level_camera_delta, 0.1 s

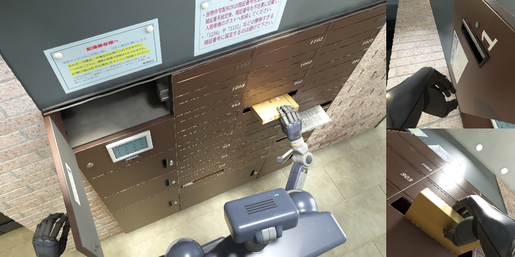R 392 1227 784, -45 -8 89, -8 -99 -13, 25, tips 16 35 123, 21 75 125, 4 74 125, -13 72 122, -28 73 109. L -365 1016 261, 21 24 95, 16 95 -27, 11, tips 15 -34 124, 21 -60 125, 4 -60 125, -12 -61 122, -28 -63 109. Camera 2338, 1 87 50, 100 -2 0

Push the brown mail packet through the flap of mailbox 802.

R489500524500500500485t504535482i499478494m500491497r501494499l501497500 L500500501500500500501t500500500i500500500m500500500r500500500l500500500
